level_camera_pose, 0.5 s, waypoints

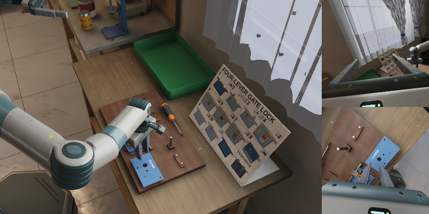R -77 1039 737, 0 100 1, -59 1 -80, 31. L -357 613 1145, 99 7 -14, -15 12 -98, 128. Base. Camera 1125, 0 72 69, 100 0 0
R481760434500600501441501420031 L411653536599507486485512402128 B500500500

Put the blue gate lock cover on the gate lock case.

R486761422500600501410500457031 L411653536599508486485512402128
